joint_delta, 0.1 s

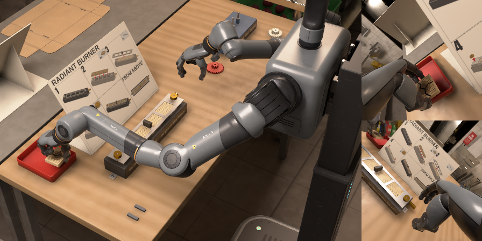R joints 18 38 -41 136 13 -93 51, 467 -91 989, 1 0 -100, 99 15 1, 51, tips 16 13 123, 27 80 125, 6 80 124, -13 40 66. L joints 36 40 -21 65 41 -56 10, 717 389 892, -1 0 -100, -100 1 1, 49, tips 17 -12 124, 26 -78 125, 6 -78 125, -13 -42 57. Torso joints 707. Camera -266 1338 2277, 35 -64 -69, -88 -48 0

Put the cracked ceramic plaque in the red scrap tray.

R500500501500501500500501t501500501i500500500m500500499r500500500 L566469481395503531480485t501487499i500506499m500507498r500501501
